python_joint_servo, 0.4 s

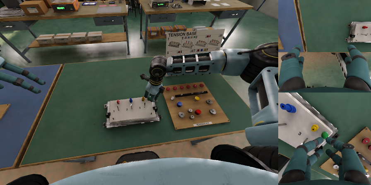R joints 98 40 -110 111 -90 74 -61, 425 -125 84, 0 0 -100, 65 -76 0, 5, tips 19 -11 131, 19 10 131, -19 10 131, -19 -10 131. L joints 109 80 -80 113 -75 115 -54, 378 362 311, 0 0 -100, 0 -100 0, 112, tips 19 66 131, 19 -66 131, -19 -66 131, -19 66 131. Torso joints 688. Base. Camera 125 -8 569, 57 -8 -82, -13 -99 0
right.servo_j([1.703, 0.697, -1.915, 1.936, -1.565, 1.292, -1.057])
right.gripper.move(0.005)
right.move_thumb(0.019, -0.011, 0.131)
right.move_index(0.019, 0.010, 0.131)
right.move_middle(-0.019, 0.010, 0.131)
right.move_ring(-0.019, -0.010, 0.131)
left.servo_j([1.901, 1.393, -1.394, 1.966, -1.306, 2.007, -0.934])
left.gripper.move(0.112)
left.move_thumb(0.019, 0.066, 0.131)
left.move_index(0.019, -0.066, 0.131)
left.move_middle(-0.019, -0.066, 0.131)
left.move_ring(-0.019, 0.066, 0.131)
torso.move(0.688)
base.move(0.000, 0.000, 0.000)

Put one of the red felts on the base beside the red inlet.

right.servo_j([1.743, 0.759, -1.893, 1.918, -1.517, 1.337, -0.947])
right.gripper.move(0.034)
right.move_thumb(0.019, -0.026, 0.131)
right.move_index(0.019, 0.025, 0.131)
right.move_middle(-0.019, 0.025, 0.131)
right.move_ring(-0.019, -0.025, 0.131)
left.servo_j([1.901, 1.393, -1.394, 1.966, -1.307, 2.006, -0.934])
